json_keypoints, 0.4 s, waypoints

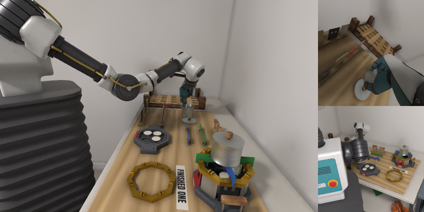R 614 -212 113, 0 0 -100, 53 85 0, 20, tips 16 23 124, 16 70 125, 7 45 63, -10 43 56, -22 42 51. Base. Camera 27 -773 391, 57 75 -35, 80 -60 1
{"arm": {"points": [614.1, -211.6, 232.9, 603.5, -228.4, 112.9, 624.4, -194.8, 112.8], "thumb": [16.2, 23.1, 124.4], "index": [15.5, 69.9, 125.4], "middle": [6.5, 45.3, 63.1], "ring": [-10.0, 42.6, 55.9], "little": [-22.0, 42.2, 50.7]}, "base": [0.0, 0.0, 0.000]}

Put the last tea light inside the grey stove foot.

{"arm": {"points": [469.8, -246.2, 227.5, 466.7, -258.3, 107.5, 472.7, -234.4, 107.5], "thumb": [17.2, 34.0, 122.3], "index": [16.7, 59.5, 123.3], "middle": [6.6, 44.6, 63.7], "ring": [-10.1, 42.9, 55.8], "little": [-21.3, 41.3, 51.2]}, "base": [0.1, 0.1, 0.000]}
